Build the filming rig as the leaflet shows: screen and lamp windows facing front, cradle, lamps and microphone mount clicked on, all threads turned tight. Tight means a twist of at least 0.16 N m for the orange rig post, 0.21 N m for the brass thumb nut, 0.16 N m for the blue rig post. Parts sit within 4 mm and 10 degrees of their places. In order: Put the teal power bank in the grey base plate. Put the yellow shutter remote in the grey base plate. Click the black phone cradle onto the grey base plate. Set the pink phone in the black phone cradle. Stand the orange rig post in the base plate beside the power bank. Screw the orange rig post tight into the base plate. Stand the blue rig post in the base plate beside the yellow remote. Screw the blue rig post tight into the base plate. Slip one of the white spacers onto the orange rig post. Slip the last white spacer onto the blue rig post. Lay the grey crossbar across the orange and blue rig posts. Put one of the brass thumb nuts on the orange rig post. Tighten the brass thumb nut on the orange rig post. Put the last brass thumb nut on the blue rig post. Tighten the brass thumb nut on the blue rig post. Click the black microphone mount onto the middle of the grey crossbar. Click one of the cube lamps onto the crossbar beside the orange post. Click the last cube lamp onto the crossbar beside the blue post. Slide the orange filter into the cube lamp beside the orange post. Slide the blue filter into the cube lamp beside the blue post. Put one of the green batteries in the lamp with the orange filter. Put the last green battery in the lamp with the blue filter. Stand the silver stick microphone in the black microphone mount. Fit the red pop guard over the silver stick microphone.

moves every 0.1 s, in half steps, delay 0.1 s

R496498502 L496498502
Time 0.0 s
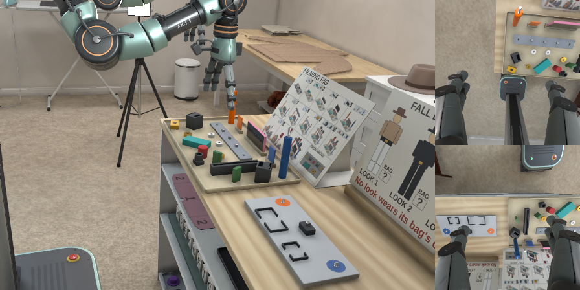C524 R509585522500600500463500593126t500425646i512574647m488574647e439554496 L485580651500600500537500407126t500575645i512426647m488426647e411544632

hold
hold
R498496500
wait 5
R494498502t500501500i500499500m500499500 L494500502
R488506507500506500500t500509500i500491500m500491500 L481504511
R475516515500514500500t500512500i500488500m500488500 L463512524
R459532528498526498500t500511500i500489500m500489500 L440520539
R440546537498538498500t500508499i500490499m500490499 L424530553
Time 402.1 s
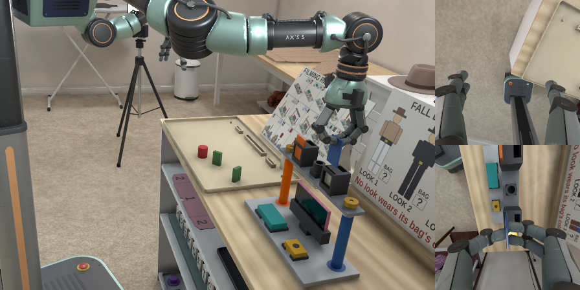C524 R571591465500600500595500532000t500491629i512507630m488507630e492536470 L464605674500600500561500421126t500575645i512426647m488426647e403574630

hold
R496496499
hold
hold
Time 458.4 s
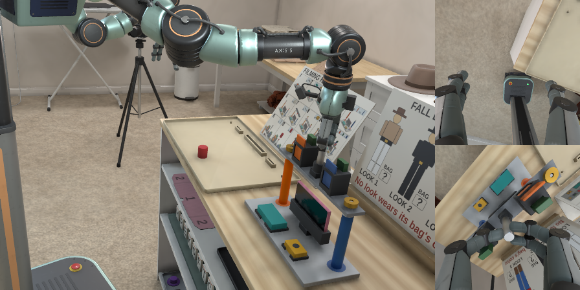C524 R570599481501600509535491593007t500487630i512511630m488511630e489542478 L457605672500600500562500421126t500575645i512426647m488426647e396574628

R496506501
R496506499
R496506499
R494504502
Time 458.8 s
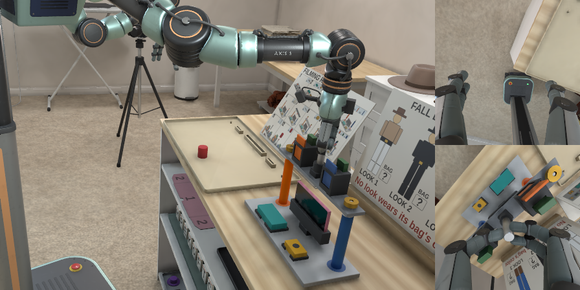C524 R570600481502600509535491593007t500487630i512511630m488511630e489542478 L457605672500600500562500421126t500575645i512426647m488426647e396574628

R494504502
hold
hold
R496500501t500503498i500497499m500497498
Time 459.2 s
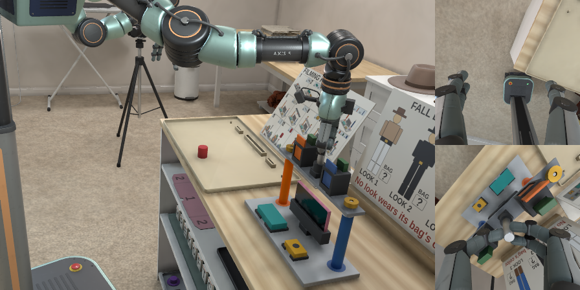C524 R569600481502600509535491593007t500487630i512511630m488511630e489542478 L457605672500600500562500421126t500575645i512426647m488426647e396574628

R496498501t500500501i500499500m500499500
Rt500498500i500501500m500501500
Rt500497500i500503500m500503500
Rt500496500i500504500m500505500
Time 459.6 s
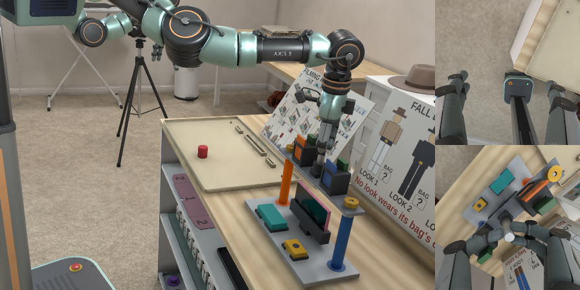C524 R570600481502600509535491593011t500484630i512513630m488512630e489542478 L457605672500600500562500421126t500575645i512426647m488426647e396574628

Ri500504500
Ri500503500m500503500
Ri500502500
Rm500501500
R496490499
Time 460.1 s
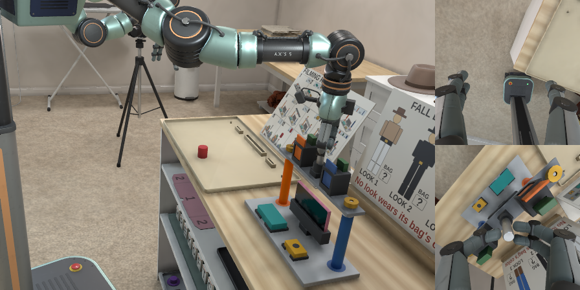C524 R570600481501600509535491593017t500482630i512516630m488516630e489542478 L457605672500600500562500421126t500575645i512426647m488426647e396574628

R496478499
R493462504
R487446512
R476444525499502498500t500499500i500502501m500502501
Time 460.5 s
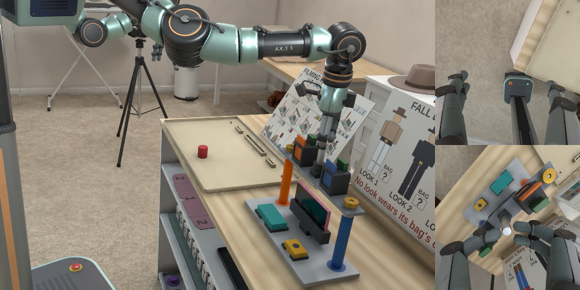C524 R569594482502600509535491593017t500482630i512516630m488516630e488541476 L457605672500600500562500421126t500575645i512426647m488426647e396574628

R466456543
R453478561498502501500t500498499i500503500m500502500
R442504576499504502500t500498500
R435526587499504502500t500498500i500502500m500502500
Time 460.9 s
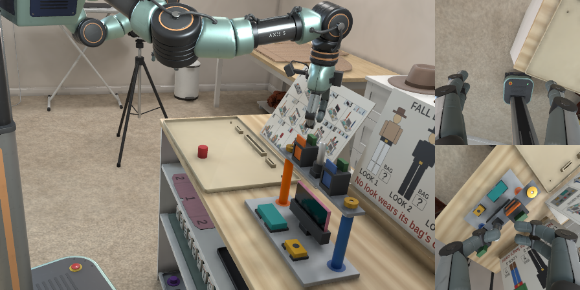C524 R558590496502600507537493593022t500480629i512519631m488518630e483541468 L457605672500600500562500421126t500575645i512426647m488426647e396574628

R433542589
R431554594500504500500t500498500i500502500m500503500
R431556594498504501500
R431554594498504501500t500497500i500503500m500503500
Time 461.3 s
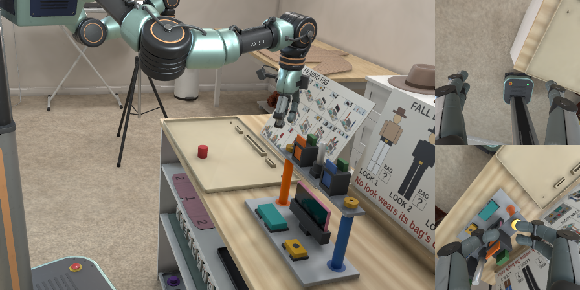C524 R544602516502600505539495592026t500478629i512521631m488521630e477551469 L457605672500600500562500421126t500575645i512426647m488426647e396574628

R433554593499504502500t500498500i500502500
R433554593499504502500t500497500i500503500m500502500
R434552591498504501500
R432554592t500498500i500502500m500502500
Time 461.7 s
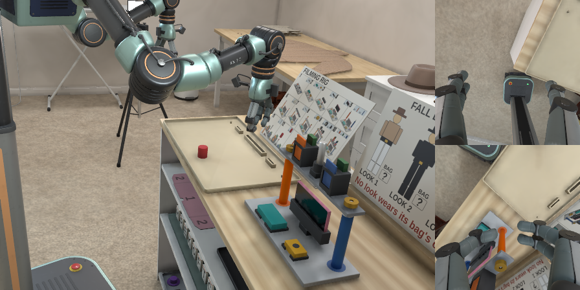C524 R532612534501600504542496591031t500475629i512523631m488523631e470568482 L457605672500600500562500421126t500575645i512426647m488426647e396574628

R431554594498504501500
R431554594498504501500t500498500i500502500m500503500
R433554593498504501500m500502500
R433556593498504501500t500497500i500503500m500502500
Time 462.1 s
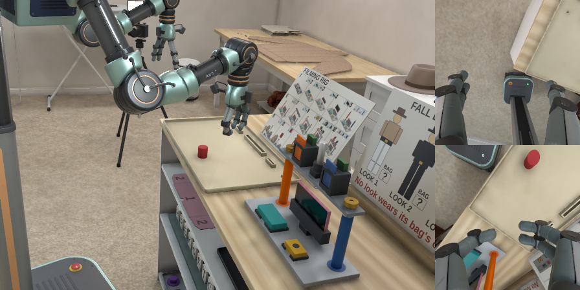C524 R518624554501600502545498590035t500474629i512525631m488526631e457583503 L457605672500600500562500421126t500575645i512426647m488426647e396574628

R433556593498504501500t500498500i500502500
R437554586498504499500t500498500i500502500m500502500
R444554576
R453552563498502501500t500499500i500501500m500502500
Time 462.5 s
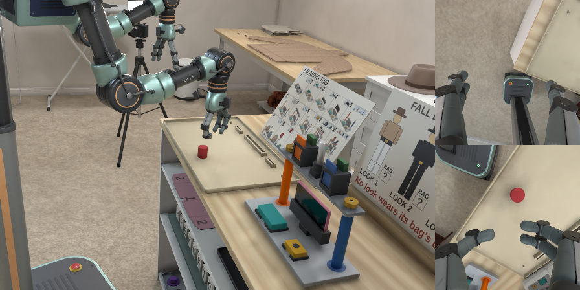C524 R505637572501600501547499588039t500471629i512528631m488527631e442588523 L457605672500600500562500421126t500575645i512426647m488426647e396574628

R465546545t500499500 L498498499
R479534529
R489524513
R497514503
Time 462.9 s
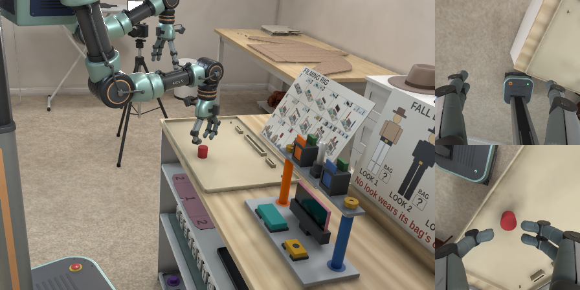C524 R500645580500600500547500588040t500471629i512528631m488528631e437588530 L457605672500600500562500421126t500575645i512426647m488426647e396574628

R498506499
R498500499
hold
hold
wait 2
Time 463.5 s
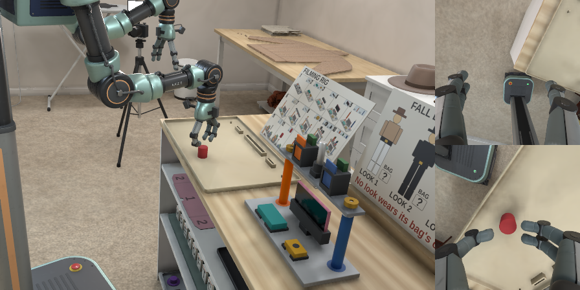C524 R500646580500600500547500588040t500471629i512528631m488529631e437588530 L457605672500600500562500421126t500575645i512426647m488426647e396574628

R501498498
hold
hold
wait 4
R497514497500502500500
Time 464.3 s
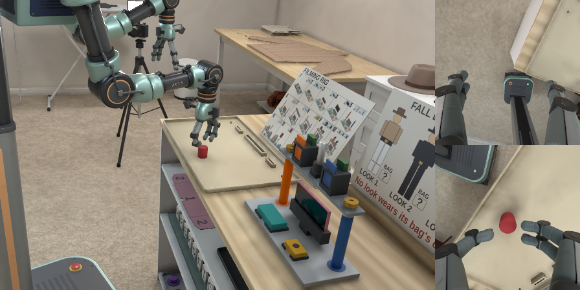C524 R500646580500600500547500588040t500471629i512528631m488529631e437588530 L457605672500600500562500421126t500575645i512426647m488426647e396574628

R497530497t500505500i500495500m500496500
R497536497t500506500m500490500
R498530499i500495500m500495500
R498518499i500495500m500495500
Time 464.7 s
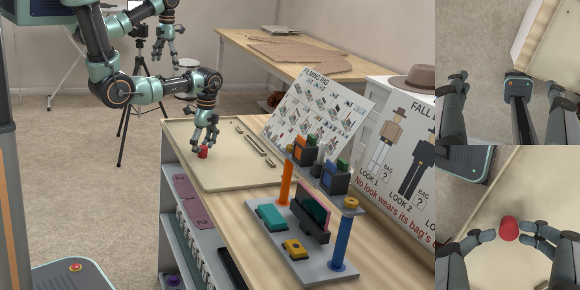C524 R500653579500600500548500588030t500476629i512524631m488522631e437588530 L457605672500600500562500421126t500575645i512426647m488426647e396574628

Ri500495500m500496500
Rt500502500
Rt500498500i500499500m500499500
Rt500502498i500498498m500498498
